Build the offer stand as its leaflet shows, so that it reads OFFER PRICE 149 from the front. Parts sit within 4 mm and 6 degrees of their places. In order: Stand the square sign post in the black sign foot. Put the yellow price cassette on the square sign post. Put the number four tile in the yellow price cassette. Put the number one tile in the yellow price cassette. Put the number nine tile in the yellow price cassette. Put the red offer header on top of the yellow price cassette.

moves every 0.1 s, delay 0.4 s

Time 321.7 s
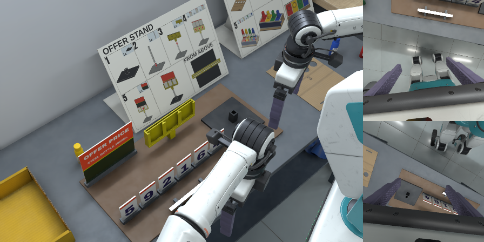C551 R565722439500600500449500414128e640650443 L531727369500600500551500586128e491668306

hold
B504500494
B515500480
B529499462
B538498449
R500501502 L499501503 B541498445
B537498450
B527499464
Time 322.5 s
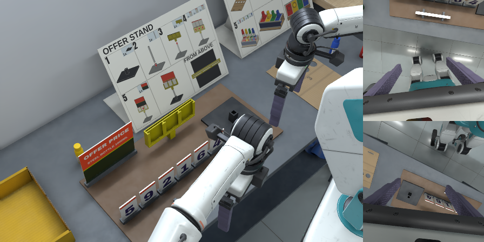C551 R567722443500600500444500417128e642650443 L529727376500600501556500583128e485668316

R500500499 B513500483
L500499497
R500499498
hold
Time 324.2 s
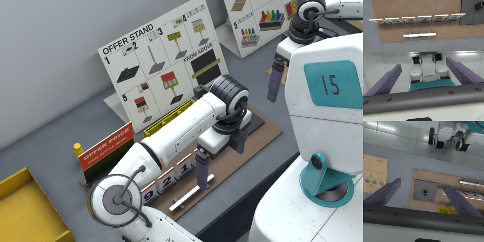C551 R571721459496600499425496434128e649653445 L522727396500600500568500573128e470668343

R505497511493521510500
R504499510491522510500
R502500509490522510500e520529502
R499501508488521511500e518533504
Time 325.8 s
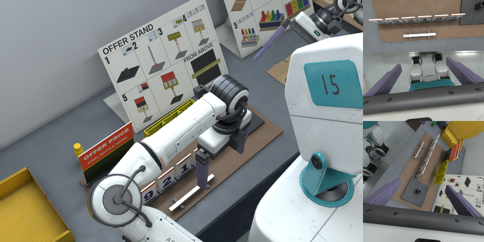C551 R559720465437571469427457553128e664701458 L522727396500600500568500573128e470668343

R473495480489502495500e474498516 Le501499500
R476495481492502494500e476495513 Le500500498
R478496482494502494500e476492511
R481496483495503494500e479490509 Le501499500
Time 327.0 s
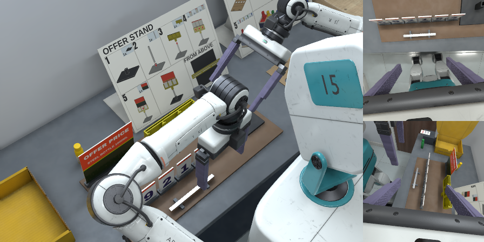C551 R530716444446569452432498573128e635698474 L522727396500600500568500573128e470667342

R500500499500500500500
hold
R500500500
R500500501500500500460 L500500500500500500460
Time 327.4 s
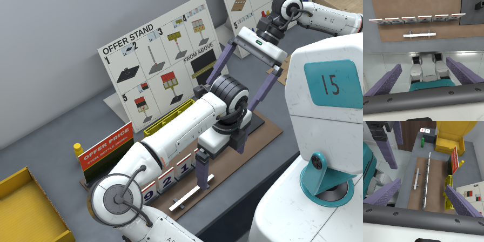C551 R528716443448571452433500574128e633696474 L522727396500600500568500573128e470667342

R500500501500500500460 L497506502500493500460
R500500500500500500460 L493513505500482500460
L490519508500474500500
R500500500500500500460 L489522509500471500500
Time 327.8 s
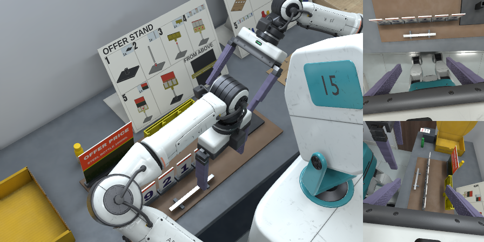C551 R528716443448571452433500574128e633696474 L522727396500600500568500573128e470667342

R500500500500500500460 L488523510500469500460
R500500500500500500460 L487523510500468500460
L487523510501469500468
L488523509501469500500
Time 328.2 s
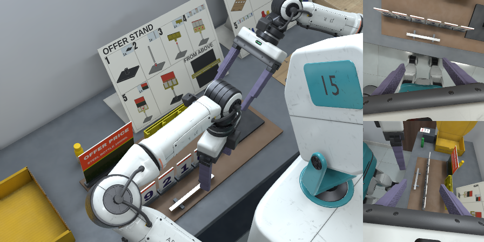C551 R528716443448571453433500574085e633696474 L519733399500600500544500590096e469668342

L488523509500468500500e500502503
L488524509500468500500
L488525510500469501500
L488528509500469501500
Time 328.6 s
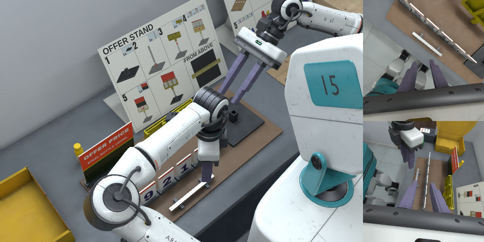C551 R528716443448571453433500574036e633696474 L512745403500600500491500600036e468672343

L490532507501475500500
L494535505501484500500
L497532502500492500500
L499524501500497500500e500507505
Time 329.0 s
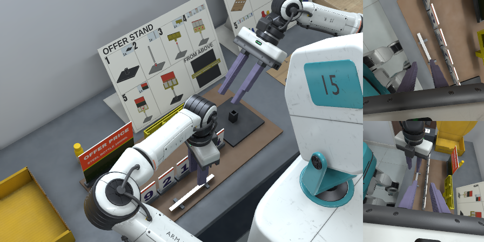C551 R528716443448571453433500574036e633695474 L507756408500600499445501584036e468674346

L500514500e500503502
hold
hold
hold
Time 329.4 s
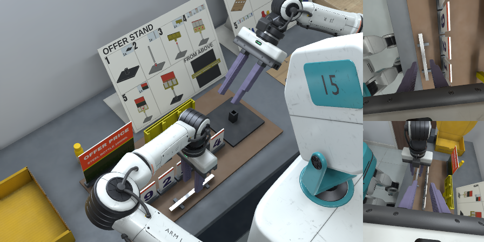C551 R528716443448571453433500574036e633696474 L505770409500600499433501574036e467679349

L499506501
L498514501501500501500
L499520500
L500521500
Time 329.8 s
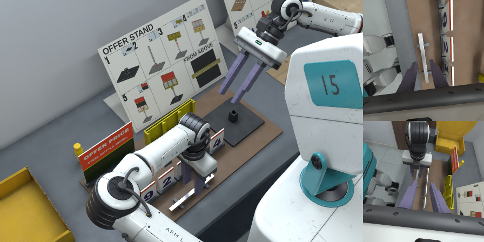C551 R528716443448571453433500574036e633696474 L505771409500600499433501574036e467680349

L500518500
L500513500
L500506500
L500502500
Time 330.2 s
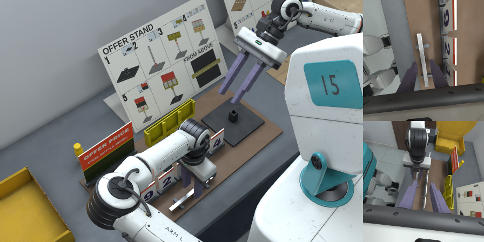C551 R528716443448571453433500574036e633696474 L505779409499600500433499574036e467683351

hold
L500500500500500500464
hold
hold
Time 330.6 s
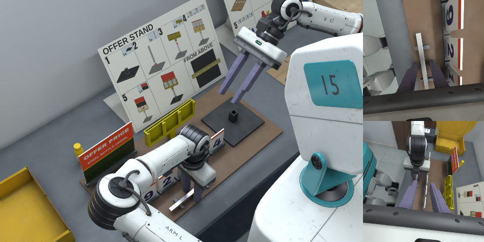C551 R528716443448571452433500574036e633696474 L505782409499600500433499574036e467685351

hold
hold
hold
L500498500
L500489500
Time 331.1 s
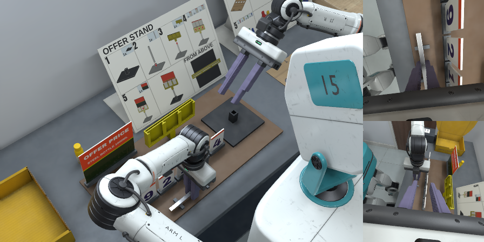C551 R528716443448571452433500574036e633696474 L505782409499600500433499574011e467685352

L500478500
L500463500
L500452502501500498500
L503449507504500495500e498480481
L506452512508500491500e495487479
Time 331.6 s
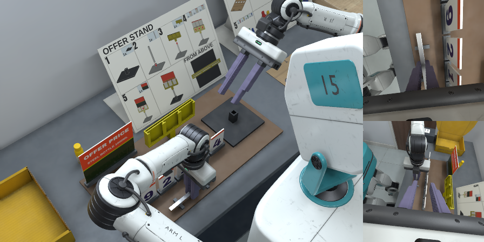C551 R528716443448571452433500574036e633696474 L505779409499600500433499574011e467683350

L508462516511500488500e491498479
L509472518512500486500e489507481
L509479519512500486500e488513483
L509482519513500486500e488515483
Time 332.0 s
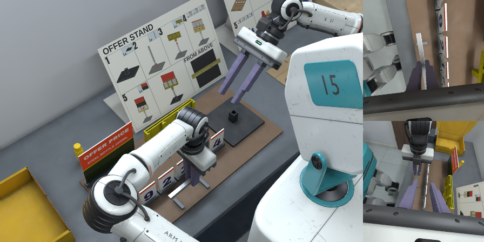C551 R528716443448571452433500574036e633696474 L506759411505600505433499574011e466675342

L509484519513500486500
L509484519513500485500
L508483519513500485500
L508483518512499486500
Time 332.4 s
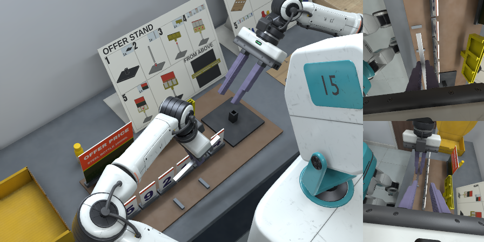C551 R528716443448571452433500574036e633695474 L510747419524594523433499574011e461680335

L507485515511499488500
L505489512509500491500
L503494507505500495500
hold
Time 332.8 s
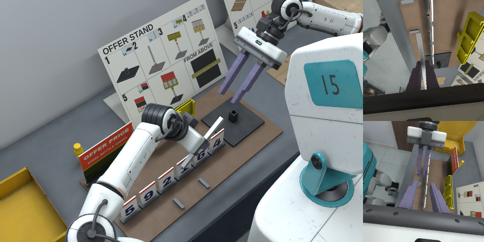C551 R528716443448571452433500574036e633695474 L513739427544581540433500574011e457688330

hold
L500500499
hold
hold
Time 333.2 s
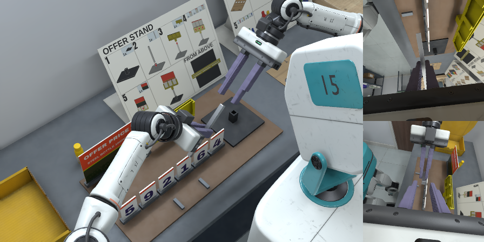C551 R528716443448571452433500574036e633695474 L515735431552571548432500573011e456692328

R495506496
R490513491
R487518488
R486518487
R488516490
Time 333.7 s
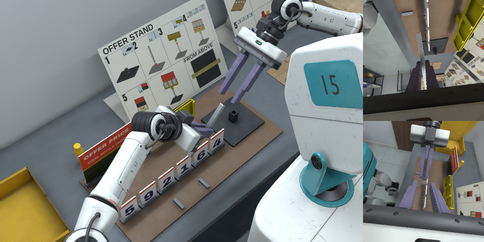C551 R527716442448571453433500574036e633696474 L515735431552571548432500573011e456692328

R491512492
R495507495
hold
hold
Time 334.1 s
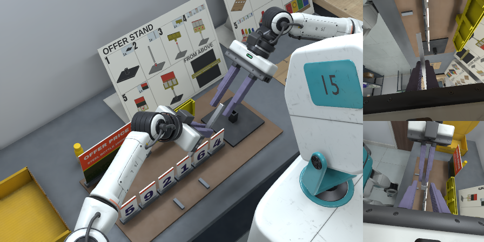C551 R522724437448571452432500574036e629697476 L515735431552571548432500573011e456692328

R500499501500500500464
hold
hold
hold
hold
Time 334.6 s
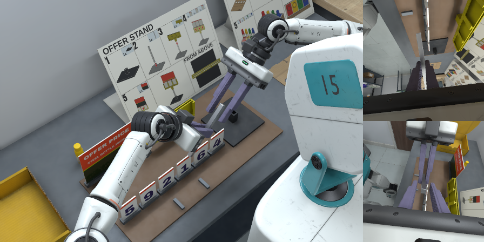C551 R520726436448571452433500574036e628698476 L515735431552571548432500573011e456692328

R500500500
hold
hold
L500500500500500500519
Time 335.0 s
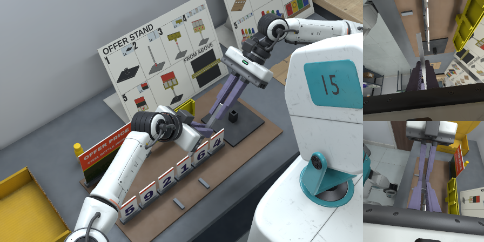C551 R520726436448571452432500574011e628698476 L515735431552571548432500573011e456692328

hold
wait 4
L497496497
L492489492
R503500505502500498500 L485481483499500501500
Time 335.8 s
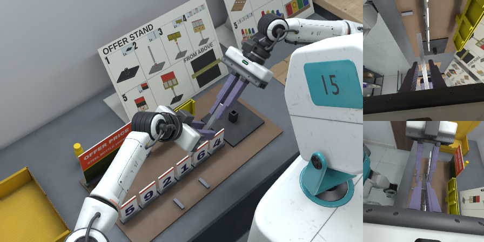C551 R520726436448571452433500574011e628698476 L515735431552571548432500573030e456692328

R507500514505500494500 L477477472498501502500
R510500523509500491500 L474478462496501504500e499488467
R513500529511500488500 L473486455494500506500e501487465
R515499533512500486500 L474492451493500507500e502491463
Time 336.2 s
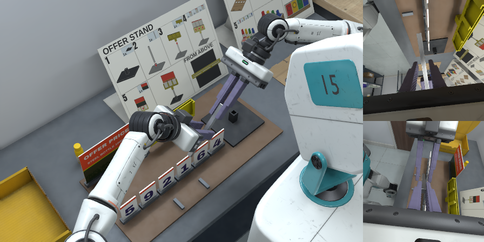C551 R520726436448571453433500574011e628697476 L513732429552571548432500573030e455691324

R516499534513500486500 L474495449492500508500
R516501534513501486500 L474495448492501508500
R516502534513501486500 L474495448492501508500
R516504534513500486500 L474495449491500508500
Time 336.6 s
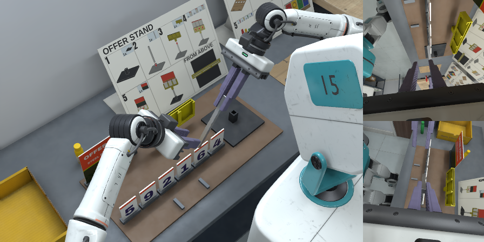C551 R525726447460584463433500574011e623692476 L502724412546577544432499573030e455687308

R516508534513500486500e488489498 L474495449491500508500
R516513533512500487500e490491498 L474495448491501508500
R514516531511500488500 L474494448492501508500
R511518523509500491500 L474494449492500508500e510501475
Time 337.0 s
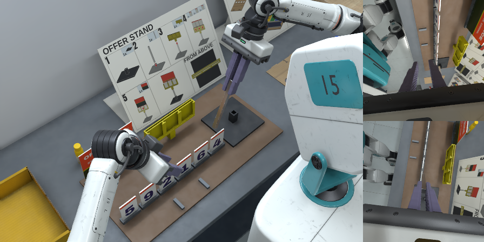C551 R532726462479596481433500574011e617687475 L490722389537586535432499574030e457687293

R506518511505500495500 L475495450491500508500e510501477
R502513503 L479495458492500507500
R500506501 L485497471495500505500
L491499484497500503500
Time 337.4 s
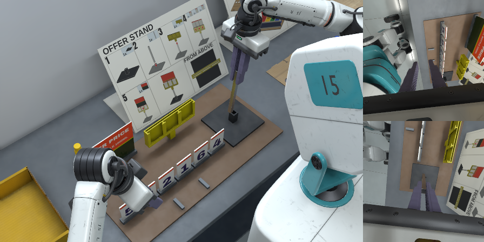C551 R539732476497600497433500574011e613685475 L479719367526593525432499574030e462688280

R500500500 L496500494
hold
L500500500
hold
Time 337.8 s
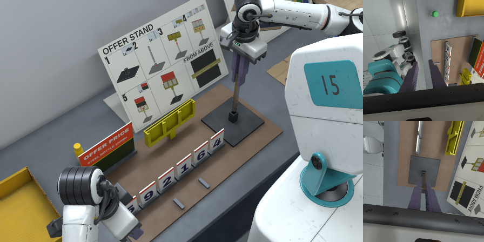C551 R540737477500600500433500574011e613686475 L471717351518597517432499574030e464689274

hold
R500503500
R500506500500501499500
R500507500
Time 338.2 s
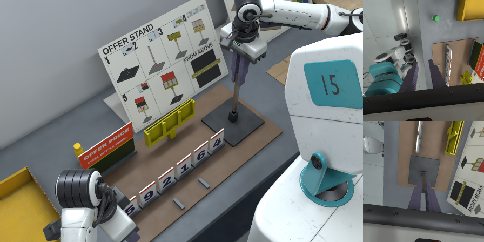C551 R540737477500600500433500574011e613686475 L471717350517597516432500574030e464689274

R499506500
R500506500
R500506500
hold
hold
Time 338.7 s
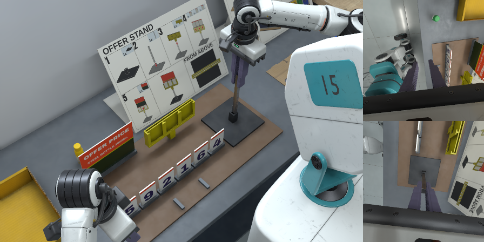C551 R540739477501600500434501575011e613687476 L471717350517597516432500574030e464689274

hold
R501507500
R501515500
R500518500
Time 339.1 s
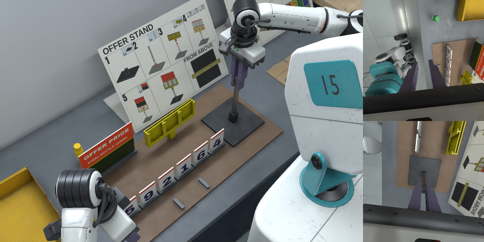C551 R540741477500600500434501575011e613688476 L471717350517597516432500574030e464689274

R500517500
R500511500
R500505500500500500515
R500502500
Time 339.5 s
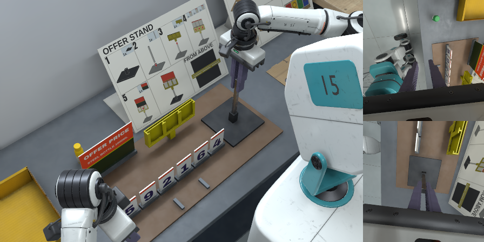C551 R540745477500600500434500575011e614690476 L471717350517597516432500574030e464689274

hold
hold
R500500500
hold
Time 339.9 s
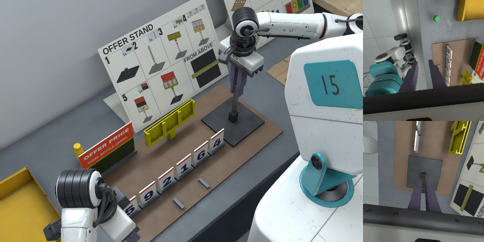C551 R540749477500600500434500575011e614691476 L471717350517597516432500574030e464689274

hold
R495496495500500500510
R487493489501500499500
R477489483502500498500
R468488479502500498500
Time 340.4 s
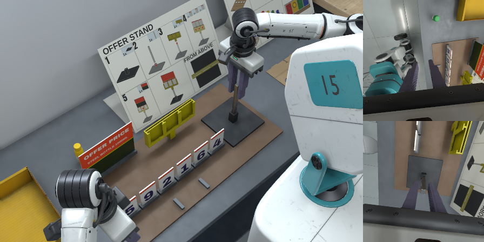C551 R540749477500600500434500575026e614691476 L471717350517597516432500574030e464689274

R461494482502500498500e456489491
R456501488502500498500e452492488
R454504492502500498500
R454506492503500498500
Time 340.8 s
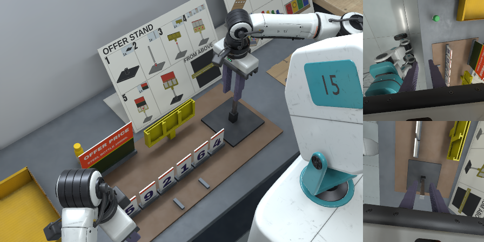C551 R532746472502600501434500575036e603688475 L471717350517597516432500574030e464689274

R454507493503500498500
R453506493503499498500
R456507494503499498500
R461509495503500499500
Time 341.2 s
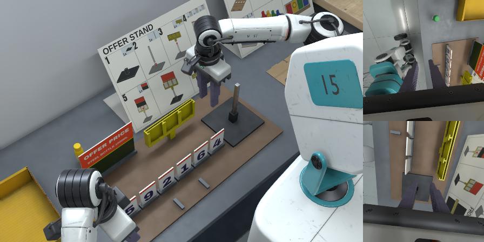C551 R513746466506600504434501575036e581686468 L471717350517597516432500574030e464689274

R475511497502500500500
R489512499
R497508502
hold
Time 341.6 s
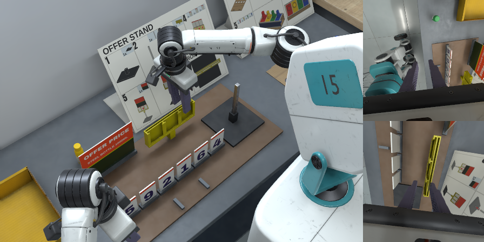C551 R494749463511599508433501575036e559688454 L471717350517597516432500574030e464689274

hold
hold
R500505500
R500512500
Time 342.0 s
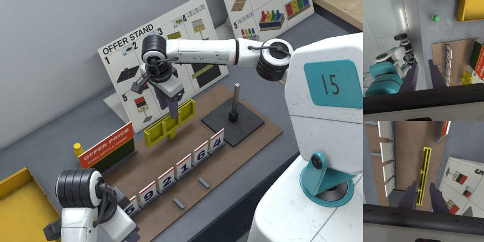C551 R489753463511599509433500575036e557690452 L471717350517597516432500574030e464689274

R500517500
R500518500
R501515500
R500511500
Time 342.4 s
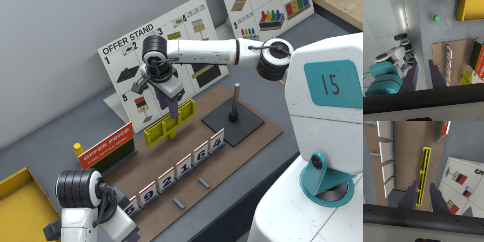C551 R489754463510599509433500575036e557691452 L471717350517597516432500574030e464689274

R500505501
R500502500
R500500500500500500464
hold
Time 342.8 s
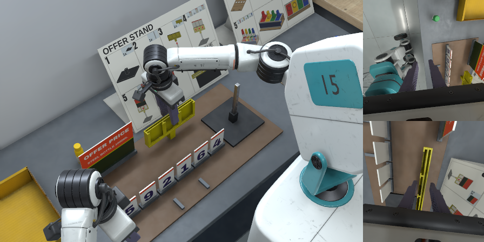C551 R489761463510599509433500575036e557695453 L471717350517597516432500574030e464689274

hold
hold
hold
hold
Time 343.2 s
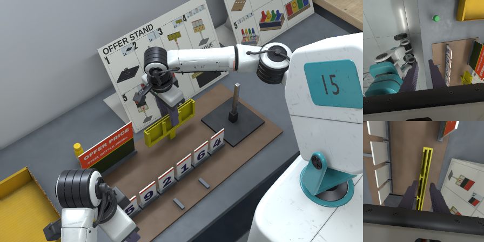C551 R489762463510599509433500575036e557695453 L471717350517597516432500574030e464689274

R500498500
R500491500
R500480500
R500466500
R501455500
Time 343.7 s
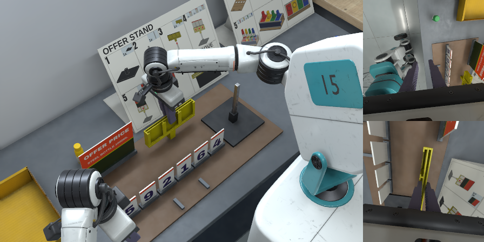C551 R489762463510599509433500575010e557695453 L471717350517597516432500574030e464689274

R505451501
R511452503
R521456506
R530462508
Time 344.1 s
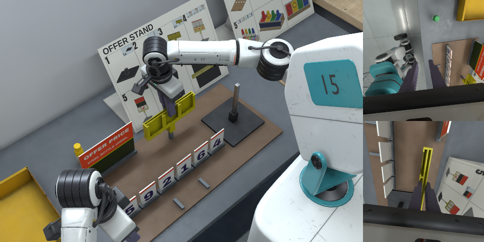C551 R489748463510599509433500575010e557688452 L471717350517597516432500574030e464689274

R537467510e534473516
R540471511e539469513
R542472511e540471510
R542474512e539474507
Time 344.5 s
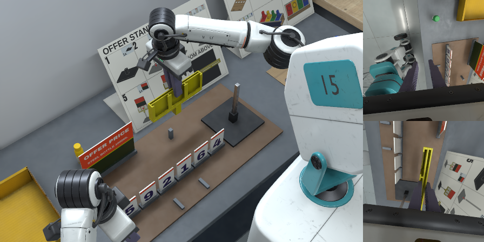C551 R496731465510599509433500574010e561681453 L470717350517597516432500574030e464689274

R541480512e539478505
R540486512e537486507
R538493513e535495509
R535499513e532501510
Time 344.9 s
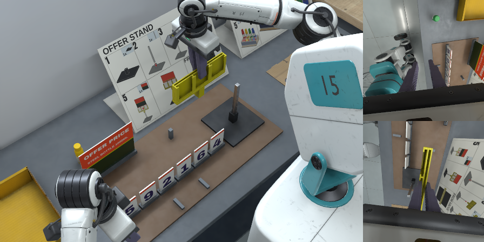C551 R516717470510599509433499574010e582666460 L471717350517597516432500574030e464689274

R531503512e528504509
R526505510e524504507
R516508506
R506509502
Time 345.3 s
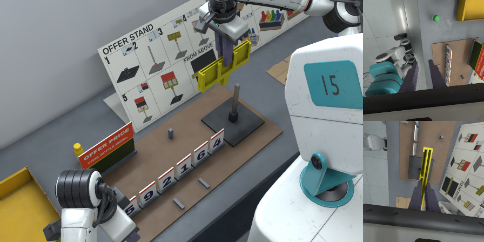C551 R532714476510599509433500574010e599663464 L471717350517597516432500574030e464689274

R501506501
hold
hold
hold
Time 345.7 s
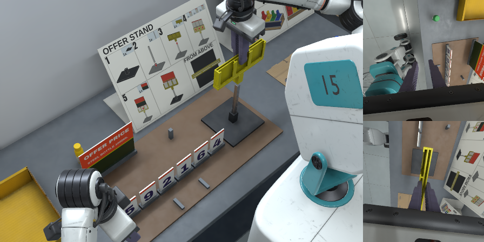C551 R540717479510599509433500575010e606665466 L471717350517597516432500574030e464689274

R499502499
R500505499
R500506500
R500506500
R500506500
